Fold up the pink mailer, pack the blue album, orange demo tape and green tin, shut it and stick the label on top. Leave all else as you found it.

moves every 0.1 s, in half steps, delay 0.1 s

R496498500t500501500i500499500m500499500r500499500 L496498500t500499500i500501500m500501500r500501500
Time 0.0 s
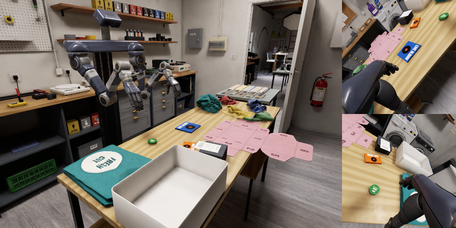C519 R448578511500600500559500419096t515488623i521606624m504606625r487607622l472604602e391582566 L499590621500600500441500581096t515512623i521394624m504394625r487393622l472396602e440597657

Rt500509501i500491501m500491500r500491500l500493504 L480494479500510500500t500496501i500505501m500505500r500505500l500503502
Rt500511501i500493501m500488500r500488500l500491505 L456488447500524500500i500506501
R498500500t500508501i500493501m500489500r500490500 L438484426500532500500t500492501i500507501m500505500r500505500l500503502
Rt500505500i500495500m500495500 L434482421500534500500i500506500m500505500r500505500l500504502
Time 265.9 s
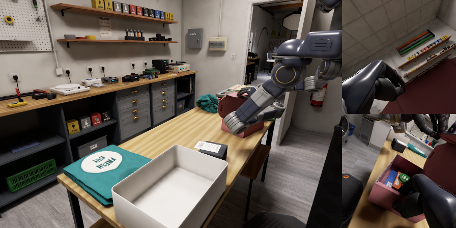C519 R642619565494596473422479441004t516535624i521554625m504555625r488555622l472557609e724559555 L608573545443536573522593471000t516461624i521447626m504446625r487448622l473451609e574586461

L496472502481500481500
L491472509481500483500
R502500498t501520493m500495499l502498499 L489470511481500485500
R500498498t501516495i499488496m500496499r500498499 L491470509483500485500t501482493i499509497m500504499r501504498
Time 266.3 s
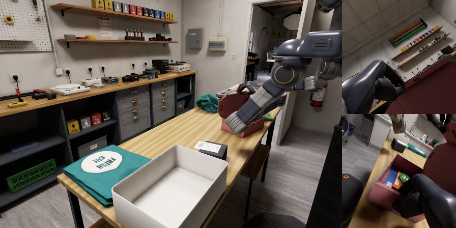C519 R642619565494596473422479441004t516535624i521554625m504555625r488555622l472557609e724559555 L607567546448553567532585458000t516461624i521447626m504447625r487448622l473451609e577587463

R500496498t500506498i499495498m500498499r500499500l501499500 L494480504489500489500t500493498i500503499m500501500r500501499
Rt500499500i500501500m500501499r500501500l499501500 Lt500501500i500499500m500499500r500499500l500500499
R502498498t500499500i500502500m500502500r500502500l499502500 L500498496500498500500t500502500i500498500m500498500r500498500l500499500
Rt500498500i500503500m500504500r500504500l500503500 L500498496t500503500i500496500m500496500r500497500l500498500
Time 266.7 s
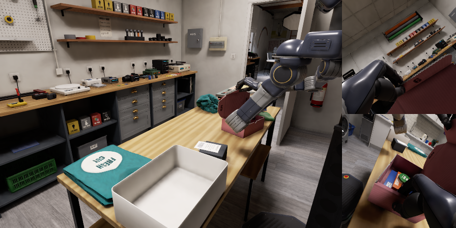C519 R642619566495596473422479441007t516533625i521556625m504556625r487556622l472557609e724559555 L606564548451561563537579452001t516462625i521446626m504446626r487447622l473450608e578586466

Rt500497500i500504500m500504500r500504500l501503500 Lt500503500i500496500m500495500r500496500l500497500
Rt500491500i500512500m500510500r500512500l499512500 L500500498t500510500i500488500m500489500r500488500l499482500
Rt500493500m500509500r500509500l499511500 Lr500488500l499485500
Ri500507500m500507500r500507500l500508500 Lt499506500r501491500
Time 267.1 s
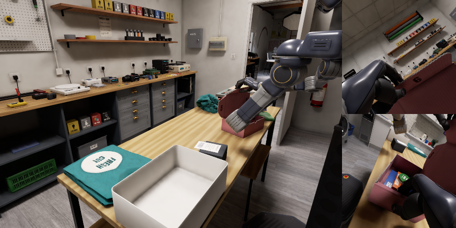C519 R642618566494596473422479441021t516528625i521564626m504563625r487564622l472566610e724559554 L606564548451561562537580452015t516469625i521438626m504438626r487439622l472439609e578586467

Ll500496500
hold
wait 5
R500494498 L502496494t500502500i500499500m500498500r500499500l500498500
R504458498 L511482481500500498500t500503500i500497500m500497500r500497500l500496500
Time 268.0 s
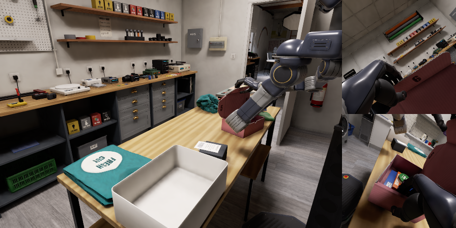C519 R642619566494596473422479441028t515525625i521568626m504568625r487569622l472570610e724559554 L606564548451561563537580452023t515473625i521433626m504434626r488433622l472432609e578586467

R510418501i500501500m500501500r500501500l500501500e521464509 L520466466498502496500e525508510
R521418509496512498500e530464504 L505464456493504488500e522514492
R527440516490524497500e536478493 L481474453491508481500e504514474
R534454524488530495500 L459484455490512475500e489514453
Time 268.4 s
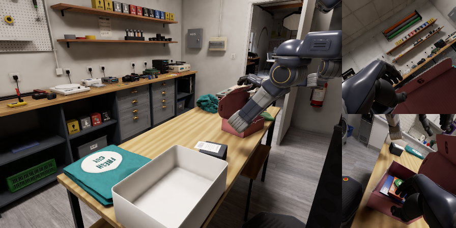C519 R645606567494596473420479444029t515525625i521569626m504569625r487569622l472571610e729553555 L608559542455564562540576449029t515475625i521431626m504431626r488430622l472428609e582587467

R536460527488532495500 L445490456490514469500e486516439
R538462529488534495500 L441492456490514467500e487514437
R538462529486534495500 L441492458488514469500
R538462529486532495500 L441494460488516469500
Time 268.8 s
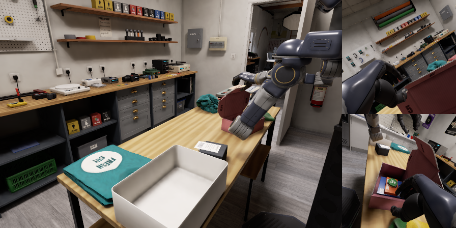C519 R652596573489593466408477467029t515525625i521569626m504569625r487569622l472571610e738550551 L598557533477577559550562439029t515475625i521430626m504431626r488430622l472428609e579591455

R532464530488532495500 L443498464488516469500
R520466531488532495500 L442504476490516469500
R508466529488532497500e516482495 L441510488488516467500
R500468530488534497500 L440516500488514467500
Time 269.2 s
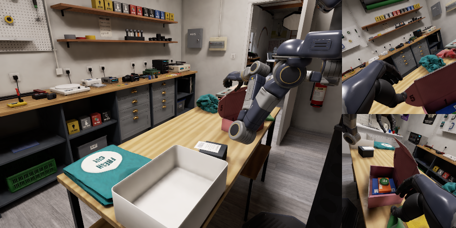C519 R659588579483590459403479494029t515525625i521569626m504569625r487569622l472571610e744548548 L586556526502585553554543428029t515475625i521430626m504431626r488430622l472428609e577592445

R494470532488534495500 L438520509488516469500
R488470531486532495500 L439522512490516469500
R488470531486532495500 L439522512490514467500
R488470531488532495500e502474506 L443524512488514467500
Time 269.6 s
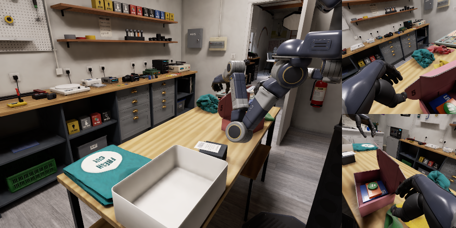C519 R658581587475586456404482520029t515525625i521569626m504569625r487569622l472571610e746544548 L573561527529586542553523418029t515475625i521430626m504431626r488430622l472428609e572589442

R488468531488534495500 L449526514490514469500
R490468531488534497500 L469536520492512478500
R490470531488532497500 L492546525495506488500
R490474527488532495500 L510550527e520514499
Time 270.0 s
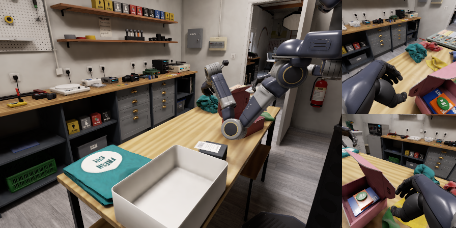C519 R655575594466582454412489546029t515525625i521569626m504569625r487569622l472571610e747539549 L563567531551580531547504412029t515475625i521430626m504431626r488430622l472428609e567586443

R485480521488532495500 L520550527500500498500e526516496
R475494510492524497500 L515532517e518512499
R464510499496516498500 L506512504
R457526485e483502513
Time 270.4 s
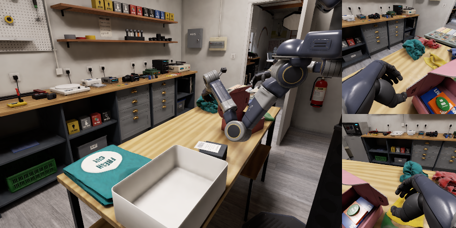C519 R651571599459579456424496565029t515525625i521569626m504569625r487569622l472571610e747534550 L566577537554579530546502411029t515475625i521430626m504431626r488430622l472428609e572589443

R458534477e483510511
R473524482500500500500e488510507
L502498498
R502500496
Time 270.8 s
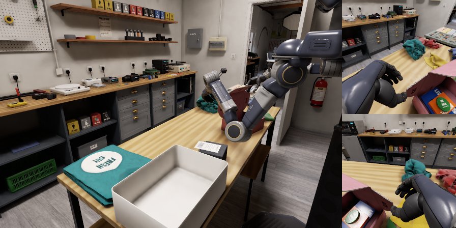C519 R643577597457579456426497567029t515525625i521569626m504569625r487569622l472571610e744535552 L566577537553579530547502412029t515475625i521430626m504431626r488430622l472428609e572589443

R502498496
R500500496t500503500i500497500m500497500r500497500l500498500 L502500498t500498500i500502500m500501500r500503500l500503500
R493516488502500502500t500505499i500497499m500499500 L508510501t501493499i500504499m500502499
R488536477t499503500i500497500m500498500l501497500 L517520507502500502500t500498500i500503500m500503500
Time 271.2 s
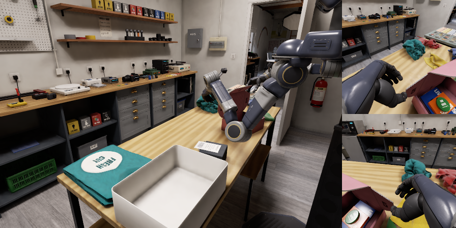C519 R643577596457579456426497567028t516525625i521568626m504568625r487569622l472571610e744535552 L566577537553579530547502412029t515475625i521431626m504431626r488430622l472428609e572589443

R486540475t500503499 L521524509m500502500
R484534479t500507498i500496499r500495500l500495500 L523524508502500502500t500501500i500501500m500502500r500502500l500502500
R489522485t500504500i500495500m500496500r500494500l500495500e494506502 L523528510
R495510492t500501501m500496500r500494499l500494500 L523530510t500499500r500501500l500501500
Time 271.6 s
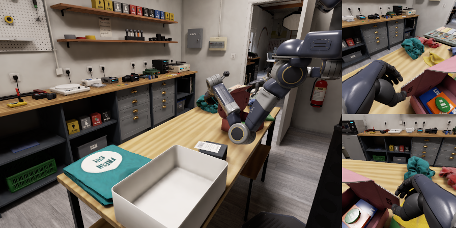C519 R640585592457579457426496567020t515530623i521565625m504567625r487566622l473567610e744540551 L570582539552579531547504412023t515473625i521434626m504434625r488433622l472431609e577592442

Rt500500501i500497500m500496500r500494499l500494500 L515520507
Rt500502500i500495500m500496500r500494500l500494500
R500498498t500504500i500495500m500496500l500494500 L500500498
Ri500496500m500496500r500495500l500494500 Lt500496500i500503500m500503500r500503500l500503500
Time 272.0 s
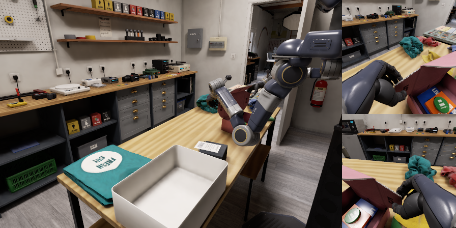C519 R639587591457579457426496567013t515533624i521560625m504562625r487558621l472560610e744540551 L574586541552579531546504411022t515472625i521435625m504434625r488434622l472432609e580593442

Rt500503500i500495500m500495500r500495500l500495500 Lt500495500i500505500m500505500r500505500l500505500
Rt500504500i500495500m500496500 Lt500495500m500505500r500505500
Rt500504500i500495500m500495500 Lt500495500i500505500m500505500r500505500l500505500
Rt500504500i500500499m500495500 Lt500495500i500505500m500505500r500505500l500504500
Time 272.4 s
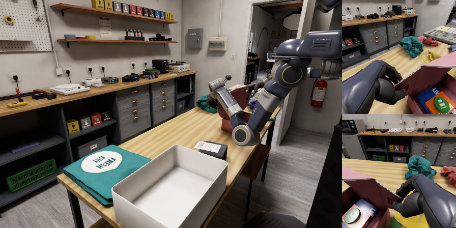C519 R639587592457579457426496567004t515537624i521555626m504556625r487552622l472553610e744540551 L574586541552579531546504412013t515467625i521439625m504439625r488438622l472436609e580593442

Rt500499500m500495500 Lt500495500i500505500m500505500r500505500l500505500
Rt500506498i499494498m500500499r500497500l500497500 Lt500495500i500505500m500505500r500505500l500505500
Rt501512495i499490497m500500498 Lt500495500i500505500m500505500r500505500l500505500
Rt501518493i499488496m500499498 Lt500499500i500506500m500505500r500505500l500505500
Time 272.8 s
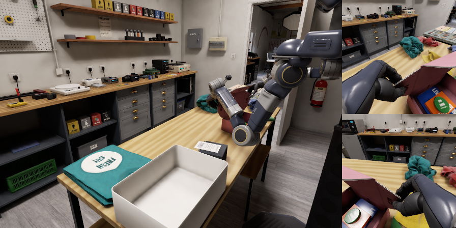C519 R639586591457579457426496567001t515537624i521554625m504552625r487551622l472552610e744540551 L574586541552579531546504412002t515462625i521444626m504445625r488444622l472442609e580593442

Lt500493497i500503498m500500499r500504500l500505500
Rt501515494m500498499 Lt501486494i499506496m500501498
Lt502480492i499507496m500501498
R500498496 Lt502483493m500503498r500503499
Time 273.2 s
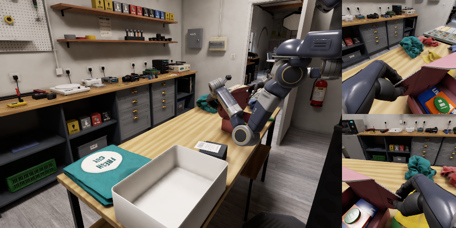C519 R639587592457579457426496567000t515540624i521553626m504553624r487548622l472550610e744540551 L574586541552579531546504412000t515460624i521446625m504447625r488449622l472448609e580593442

Re496526496 Lt501485494i499509496m500504498
Re493552488 Li499510496r501504498
Re489564485
Re485562485
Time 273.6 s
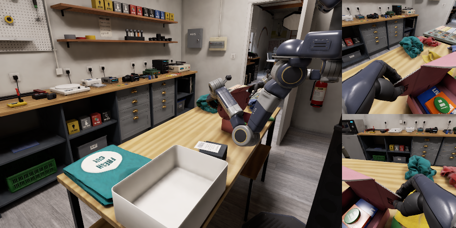C519 R639586591457579457426496567000t515540624i521554626m504553624r487548622l472550610e743545549 L574586541552579531546504412000t515459624i520445625m504447624r487450622l472448609e580593442

Re479562485
Re475562484
Re469560482
Re465556483
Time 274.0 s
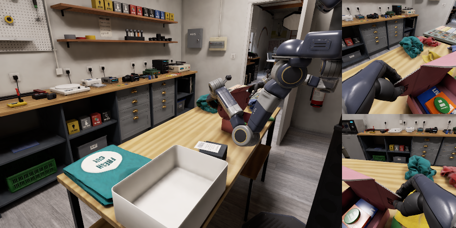C519 R639586591457579457426496567000t516540624i521554626m504553624r487548622l472550610e739559546 L574586541552579531546504412000t515459624i520445625m504447624r488450622l472448609e580594442

Re463552485
Re459550485
Re455548485
Re453542485
